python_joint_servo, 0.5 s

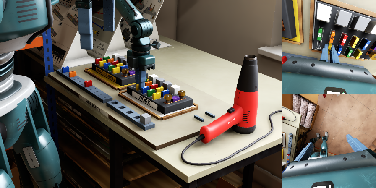R joints -20 134 33 102 -49 86 -149, 405 -300 1249, 0 0 -100, 0 -100 0, 110. L joints 48 87 -87 113 71 -55 83, 290 423 848, -1 -1 -100, 78 -63 -1, 8. Torso joints 482. Base. Camera 701 -1093 1491, -24 89 -40, 96 26 1
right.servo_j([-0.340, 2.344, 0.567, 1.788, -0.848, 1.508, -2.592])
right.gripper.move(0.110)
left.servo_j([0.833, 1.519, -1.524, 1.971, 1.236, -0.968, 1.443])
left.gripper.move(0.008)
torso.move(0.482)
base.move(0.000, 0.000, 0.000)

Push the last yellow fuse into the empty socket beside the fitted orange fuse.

left.servo_j([0.834, 1.513, -1.523, 1.966, 1.241, -0.977, 1.440])
left.gripper.move(0.018)
